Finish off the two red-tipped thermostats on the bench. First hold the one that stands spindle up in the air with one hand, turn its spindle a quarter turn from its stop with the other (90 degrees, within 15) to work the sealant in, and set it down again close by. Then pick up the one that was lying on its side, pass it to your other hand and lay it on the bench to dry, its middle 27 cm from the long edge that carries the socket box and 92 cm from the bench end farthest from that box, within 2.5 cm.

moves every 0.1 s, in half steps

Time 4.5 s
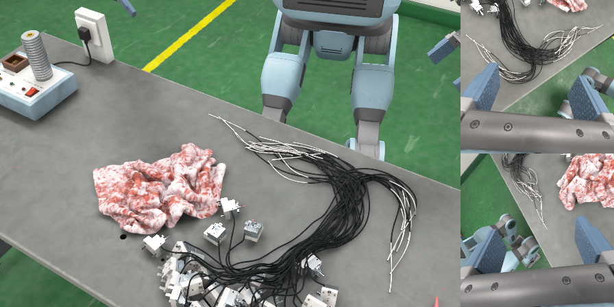C545 R444668552557564449421527446094e401705649 L606680487424563481473497596094e692726538

R500500500500500500460 L500500500500500500479
R502504493500500500460 L493504498
R506508484498498500460 L484512494
R513516470498496500460 L470520487
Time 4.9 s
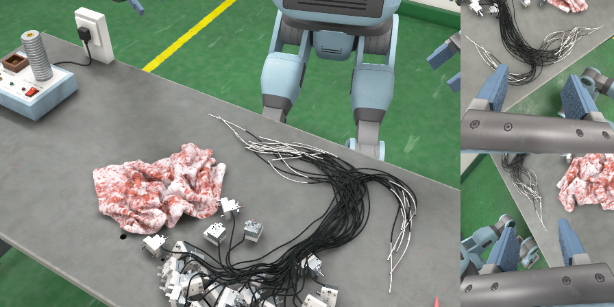C545 R445670550558564449421527445045e401705648 L603681486424563481473497596073e691727538

R518522456498494499462 L456528480
R523528443496494499500 L444538474500498500500
R529536431494494499500 L433546471
R533540422494492499500 L426552466500498498500
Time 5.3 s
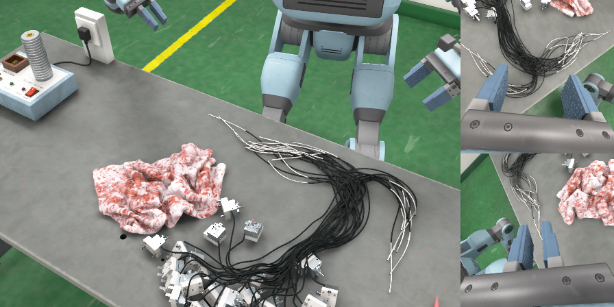C545 R451677536561562450424525440016e403710637 L590690480425563480472497596073e683730535

R534542420494490499500 L422554465e441522485
R534544418494490499500 L419554464498498500500e438524488
R536544417494492499500 L420554466e440520490
R536542417494492499500 L422552465500498500500e442516489
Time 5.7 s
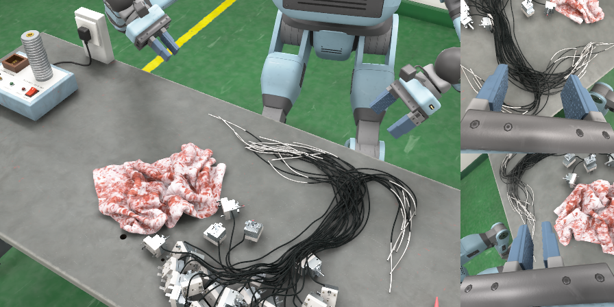C545 R458686518565559452429523433016e410717621 L572703473425563479471498596073e670734532

R536542417492490500500 L422554465500496498500e440514490
R534544418492490500500 L421554464
R534544420494492499500 L421554464498498500500
R534542418494492499500 L422552465498498500500
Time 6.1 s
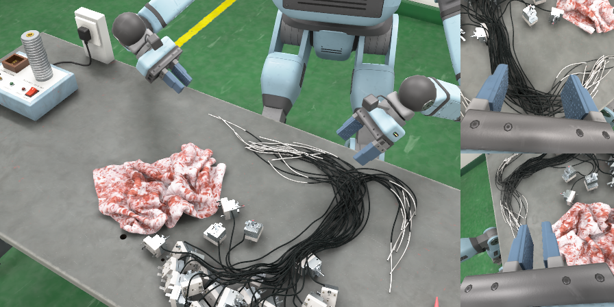C545 R465695501568557454434520427016e419722606 L556713466426564478470498595073e656737530

R534542418494492499500e550520436 L422552465
R534544418494492499500 L419554464500498500500
R536544417494490499500 L419554464
R534544418494490499500 L421552464498496500500
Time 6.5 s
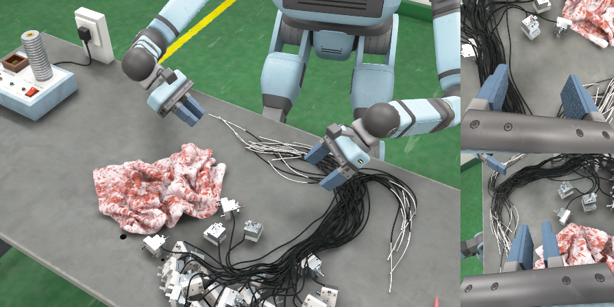C545 R473704483572555457440517422016e430725591 L538725458427564477469499595073e641737528

R534544418494492499500 L422554465e427496497
R534544418494492499500 L424552465500498498500e425492497
R534542418492492500500 L426550466500498498500
R533542422494492499500 L435544470
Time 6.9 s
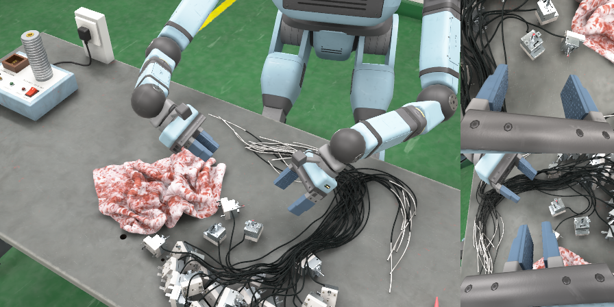C545 R481714464575552460446513417016e441724577 L521737451428565476468499595073e625735527

R531540425494492499500 L447534476498498500500
R527534434494494499500 L463526482
R520528448496496499500 L476518487
R515522461498496499500 L486508493
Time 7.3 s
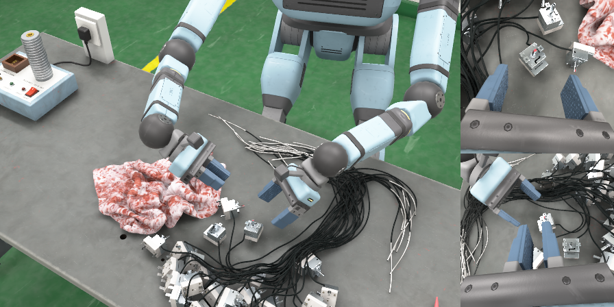C545 R487722449578550462452510413016e453718565 L511744446428564475467500594073e616731527

R510516473498498500500
R505508486498500500500
R501502496
hold
hold
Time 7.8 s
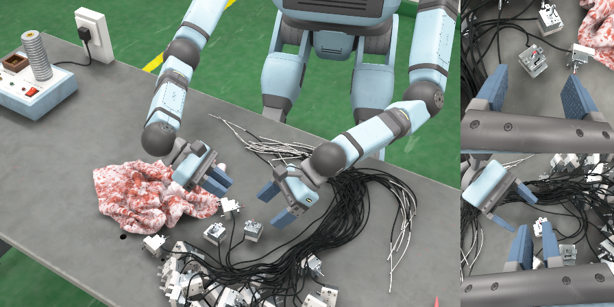C545 R488723446578550462452509413016e456716562 L511744446428564474467500594073e615731527

L500502498
L495510497
L488516495498500500500
L479526491496502501500
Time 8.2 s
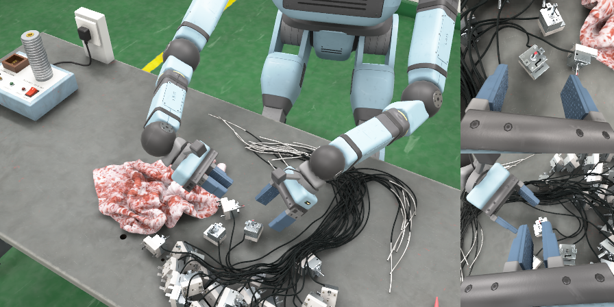C545 R488723446578550462452509413016e456716562 L510746446428564474467501594073e614731527

L474532488496504501500
L474534486496504501500
L476532487496502501500
L481526490
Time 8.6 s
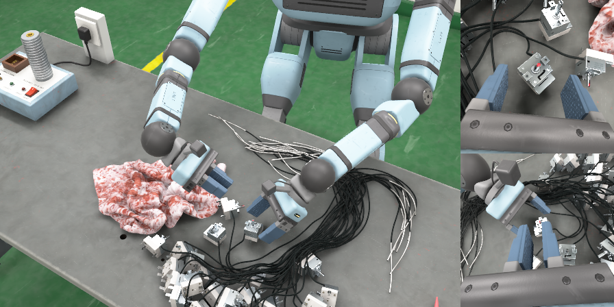C545 R488723446578550462452509413016e456716562 L504753443426563474469503595073e607728527

L488516495498502500500
L493506498
hold
hold
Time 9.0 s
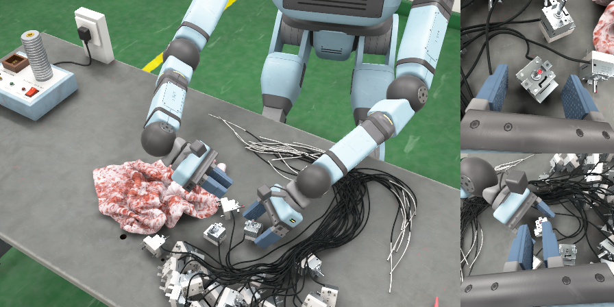C545 R488723446578550462452509413016e456716562 L502755442426562474470504595073e604727527

L502500500500498500460
L502500500500498500460
L500500500500500500460
L500500500500502500460
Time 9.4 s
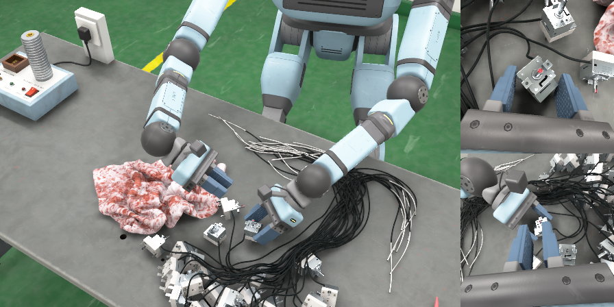C545 R488723446578550462452509413016e456716562 L502755442426562474469504595053e605727527

L500498500500500500490
L503490505500500500490
R502500500 L507480511500502500490
R504502501500496498500 L510472514503510497500
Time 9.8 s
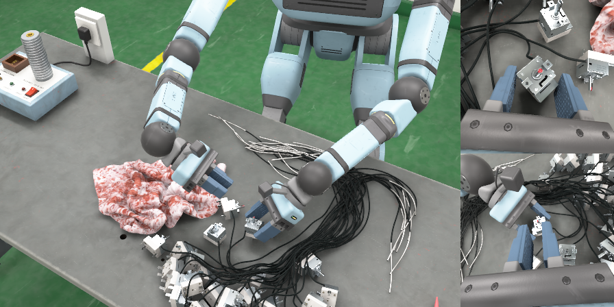C545 R488723446578550462452509413016e456716562 L503753443426562474470504595053e606728527

R508502500499492496500 L511468518505518497500
R513502501499490494500 L510468516507524496500
R519504502497486495500 L509474512509528494500
R523506503496480491500 L506480509509530494500
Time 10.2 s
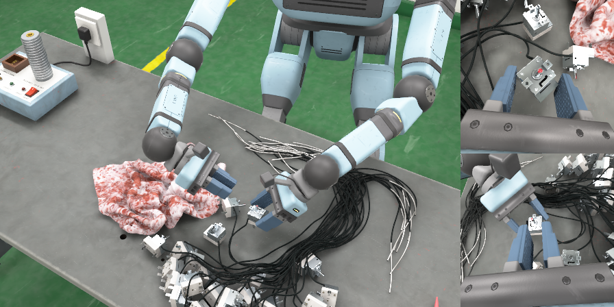C545 R491724446583546468460509409016e459715560 L505747446426566491487500599053e608723524

R527504502497478488500 L504482509509532494500
R529506501497478488500 L504484507511530493500
R527506502496478491500 L504484507509528494500
R521504503496480493500 L504488507507524494500
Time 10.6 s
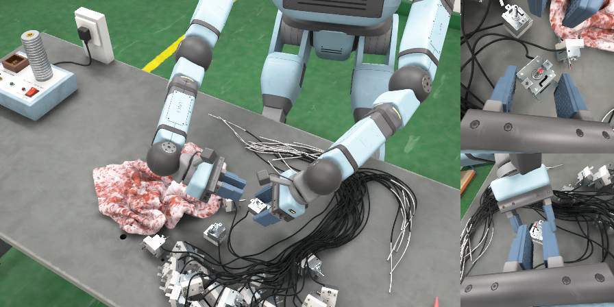C545 R497725447591538482477509403016e467709554 L506743448429569512510493599053e602713520

R517504502499484494500 L501490506505520497500
R513504501499490496500 L500492502503514497500
R509500502499494496500 L502496501503508497500
R504500501 L500498502502504500500
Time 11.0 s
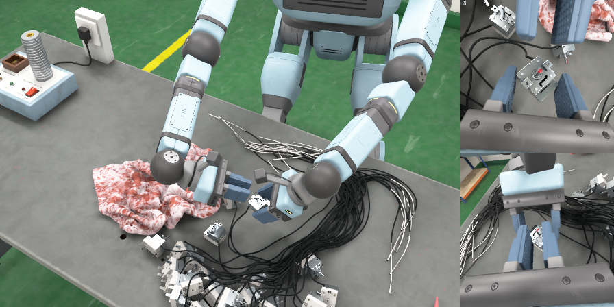C545 R500726447593534490486509401016e471704551 L507742449433571523521489597053e597705519

hold
hold
hold
hold
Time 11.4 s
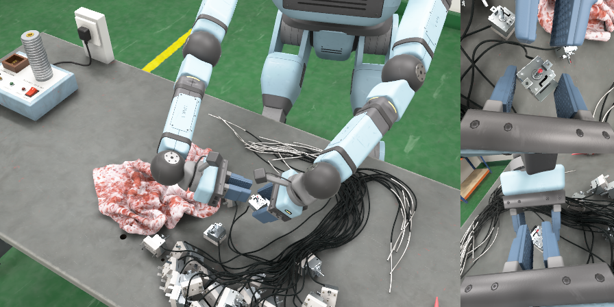C545 R500726447594534490486509401016e472703550 L507741449433570523522489597053e596704519

R509502502500498500500 L501498506
R517506502500496498500 L500496510
R523508503498494499500
R526508504498494499500 L499498502
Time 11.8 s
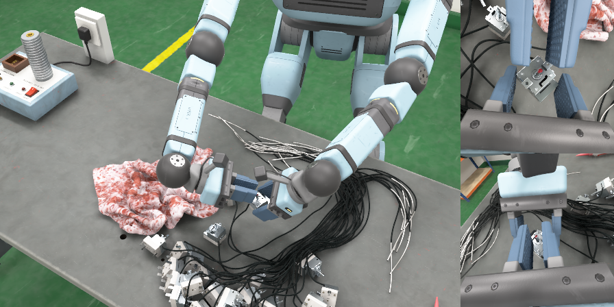C545 R504727447594533493490508401016e474703550 L507741450433570523522489597053e598707519

R524508505498494499500
R517506504
R509500502500498500500
hold
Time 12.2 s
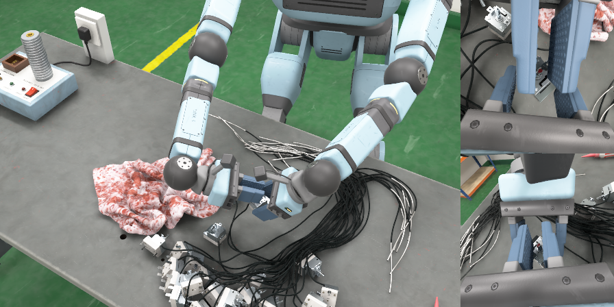C545 R508728448594532495492507401016e476704549 L507741450433570523522489597053e598707520

hold
R500500500500500500484
hold
hold
hold
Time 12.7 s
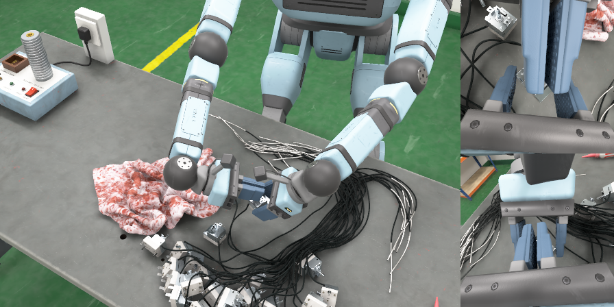C545 R508728448594532495492507401005e476703549 L507741450433570523522489597053e598707520

hold
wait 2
R500502498500506500500 L500500500500496500500
R500502498500516502500 L500500502500490498500
R497502497502524501500 L499500502498484499500e520536507
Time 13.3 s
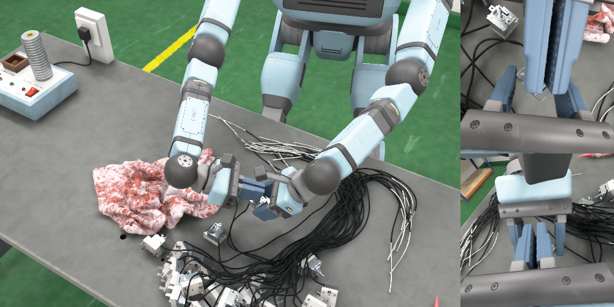C545 R508728448594533492489508401005e473709552 L507741450433571521519489598053e600709520

R497500497502530501500 L499498502498480500500
R499500494502534501500 L500498502498480500500
R499500494502536501500e481560540 L500498502496480499500
R497500495502534501500 L499498502496478499500
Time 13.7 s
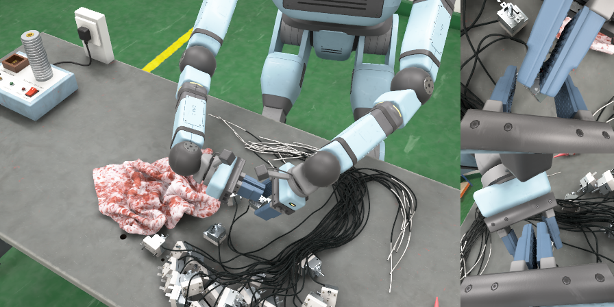C545 R507728447588535469464510407005e467722561 L507741450431572508502491600053e605716521

R499500494502534501500 L499498502498478500500
R499502494504534501500 L499500502498478500500
R497502495502534501500 L499500502496478499500
R497502495502534501500 L499500502496480499500
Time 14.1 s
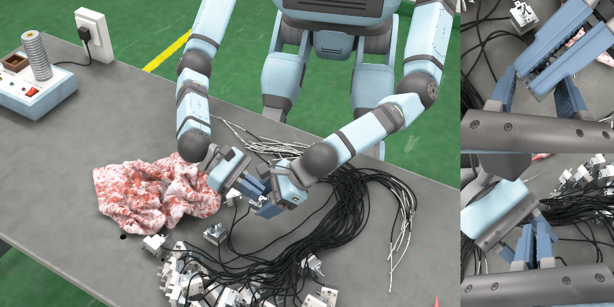C545 R507728447579537452444512418005e463730568 L506741450431572497487492599053e609721523

R497500495502536501500 L499498502498480499500
R497500495503536503500 L499498502498478499500
R497502497503532503500 L499498502496478499500
R499502496502526501500 L499500502498484499500
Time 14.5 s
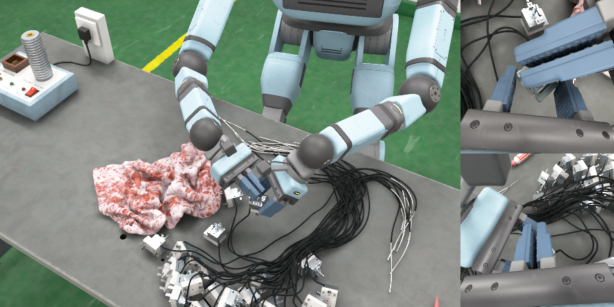C545 R506728446561541432423512438005e460734573 L506741451434573482469495595053e611725524

R499502496502520500510 L500500500498488500500
R499500496500510500508
L500498500
hold
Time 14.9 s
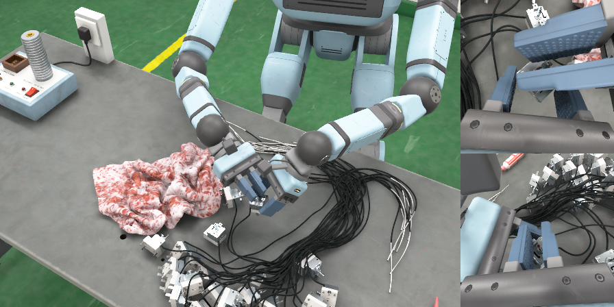C545 R506728446555541427417513445015e459735574 L506741451435573479464495593053e611725524

hold
R497498505
R493494512
R483488523
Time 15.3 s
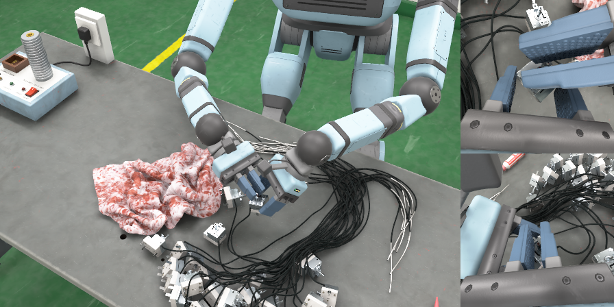C545 R505728447555541427417513445013e458735575 L506741451435573478464495593053e611725524

R478484530
R480484527
R484488520
R492494510
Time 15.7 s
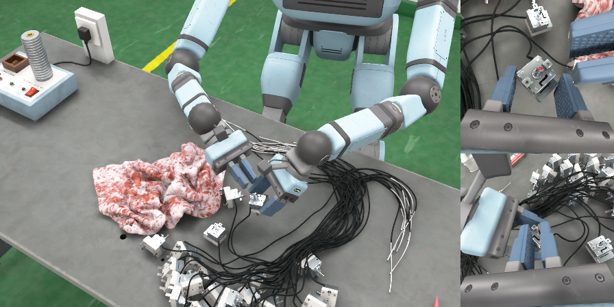C545 R501725452555541427417513445013e453736579 L506741451435573478464495593053e612725524

hold
R500500500
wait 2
R500500498500496500500 L500500500500504500500
R501500498500490498500 L500500500502508500500e492500502
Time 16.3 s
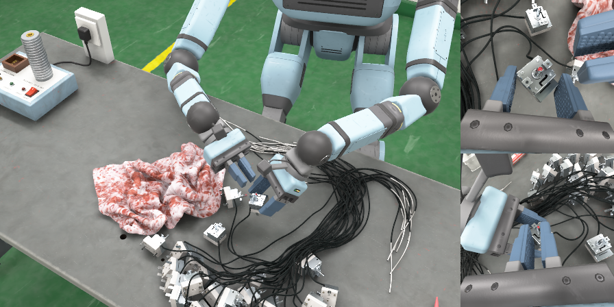C545 R500725453556541428418513444013e453736579 L506741451434573479465495594053e611725524

R501500496498484499500 L502500500502512500500
R501502496498480499500 L502500500502516501500
R503502495497474497500 L501498498502522501500
R502504493497468497500 L500498500502528501500
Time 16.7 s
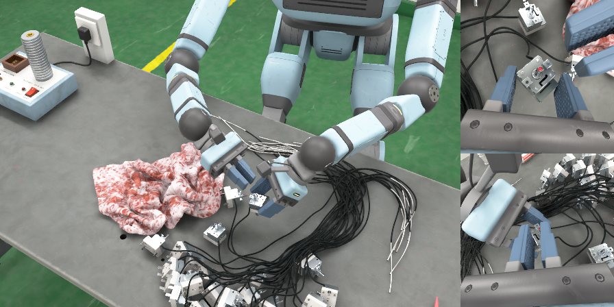C545 R501725452567539437428513432013e454734576 L506741451432573489477493597053e609723523

R500504492497466497500 L500500500505528503500
R502502493497464497500 L502500500505526503500
R503502495497464497500 L502498500502522501500
R502502493495466497500 L502500500502518501500
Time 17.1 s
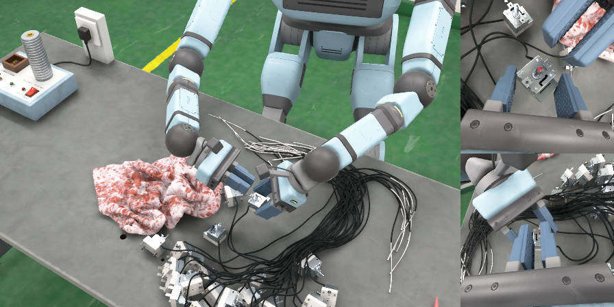C545 R501726450583535457450513414013e458728568 L506741450430572505497490600053e606718522

R501502494495466497500 L500498500502512501500
R502504493497464497500 L500500500500508500500
R505504495497466497500 L500500502500504500500
R507504496498470499500
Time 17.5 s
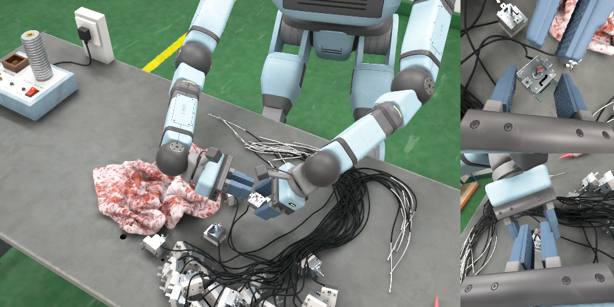C545 R502726449593531480475511404013e465716558 L506741451431571510504490599053e604716521

R513506495498474499500
R519508495498480499500
R522508499500490500500
R520508499
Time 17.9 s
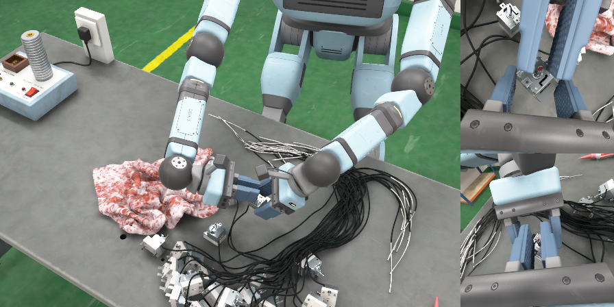C545 R505728448595530493490510401013e474704550 L506741451430571511504489599053e604716521

R512506499
hold
hold
R500500500500500500487
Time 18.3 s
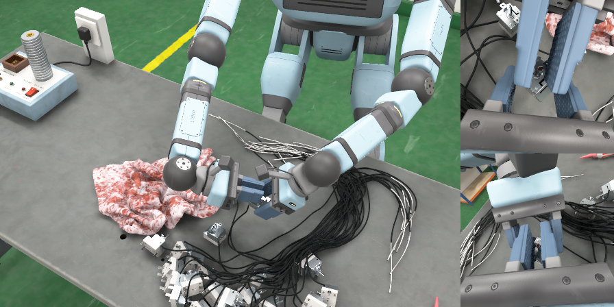C545 R507728448595530493490510401013e475705550 L507741451430571510504489599053e604716521

hold
R500500500
hold
hold
R500500498500504500500
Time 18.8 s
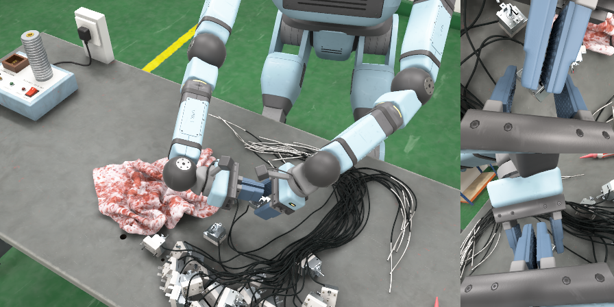C545 R507729448595530494490510401005e475705550 L506741451430571511504489599053e604716521

R500500498500508502500 L500500500500498500500
R500500498500510502500 L500500500498494500500
R500500498500514500500 L500498500498492500500
R500500498502516500500 L500500502500494500500
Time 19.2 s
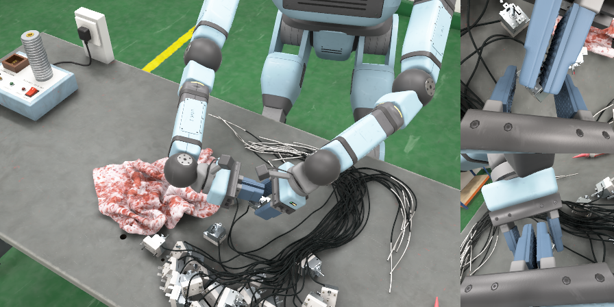C545 R507729448594531488484510402005e471711554 L506741450430571508501490599053e605717521

R498500499502516501500 L499500502500494500500
R499500496502516501500 L500498500498492500500
R500500498502516501500 L500500500498492499500
R500500498500516502500 L500500500498494499500
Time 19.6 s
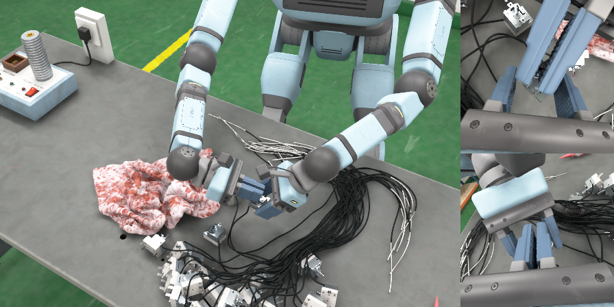C545 R507729447591533476471512405005e467718558 L506741450430572503495490599053e607719522

R498500499500514502500e494524518 L500500500498494500500
R499500496502514501500 L500500500498492500500
R499500496502516500500 L502500500500492498500
R500500498502516500500 L500500502500494500500
